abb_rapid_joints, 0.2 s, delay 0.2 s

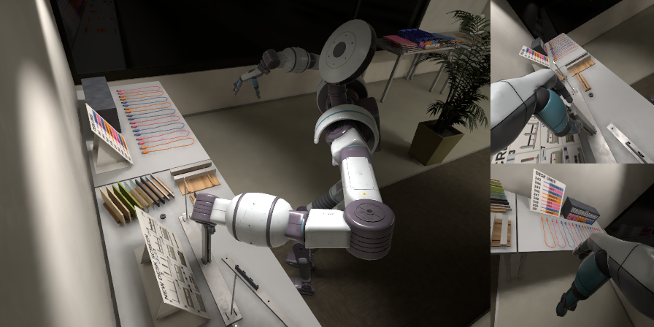R joints 21 86 9 132 -113 71 -136, 563 -406 350, 0 0 -100, 100 0 0, 119, tips 21 -14 152, 30 130 154, 6 130 155. L joints 66 99 -56 107 128 -56 -56, 509 532 262, -8 -8 -99, -61 79 -1, 31, tips 21 -23 153, 22 -94 155, 9 -55 97. Torso joints 481. Base. Camera 290 1230 1150, 11 -77 -63, -97 -21 8
T_ROB_R: MoveAbsJ [21.5,85.9,9.0,131.6,-112.9,70.7,-136.2], vmax, fine, tool0;
T_ROB_R: g_MoveTo 119.0;
T_ROB_R: Set_thumb [21.3,-13.5,151.9];
T_ROB_R: Set_index [29.9,129.6,153.6];
T_ROB_R: Set_middle [5.7,130.3,154.5];
T_ROB_L: MoveAbsJ [66.3,98.9,-56.1,106.8,128.1,-56.0,-55.6], vmax, fine, tool0;
T_ROB_L: g_MoveTo 30.5;
T_ROB_L: Set_thumb [21.4,-23.4,153.0];
T_ROB_L: Set_index [21.5,-93.7,154.6];
T_ROB_L: Set_middle [8.7,-55.0,96.6];
Set_torso [480.7];
Set_base [0.0,0.0,0.0];

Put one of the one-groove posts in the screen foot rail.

T_ROB_R: MoveAbsJ [21.9,87.3,7.8,131.4,-112.7,69.4,-135.5], vmax, fine, tool0;
T_ROB_R: Set_thumb [21.3,-13.4,152.0];
T_ROB_R: Set_index [30.0,129.5,153.6];
T_ROB_R: Set_middle [5.7,130.2,154.5];
T_ROB_L: MoveAbsJ [67.5,96.9,-49.6,111.1,123.0,-58.4,-44.9], vmax, fine, tool0;
T_ROB_L: g_MoveTo 7.3;
T_ROB_L: Set_thumb [22.1,-34.6,151.4];
T_ROB_L: Set_index [22.9,-82.2,152.9];
T_ROB_L: Set_middle [8.7,-53.9,90.5];
Set_base [-0.1,0.0,0.0];
